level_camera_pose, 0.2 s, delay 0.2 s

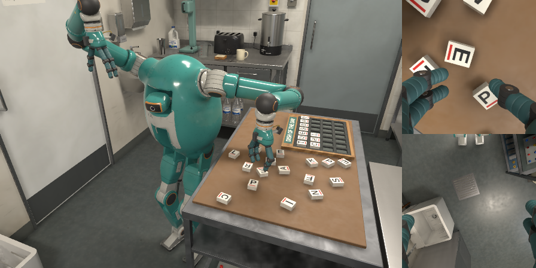R -393 292 1091, 0 100 0, 78 0 -62, 126, tips 0 -75 146, 12 74 147, -12 74 147. L 209 595 889, -1 100 0, 42 0 -91, 47, tips 0 33 146, 12 -32 147, -12 -32 147. Base. Camera 679, -1 47 88, 100 2 0
R402573523500600500578500438126t500500500i500500500m500500500 L552649472499600500542500409047t500500500i500500500m500500500 B500500500

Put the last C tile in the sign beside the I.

L529649453499600500477499403047
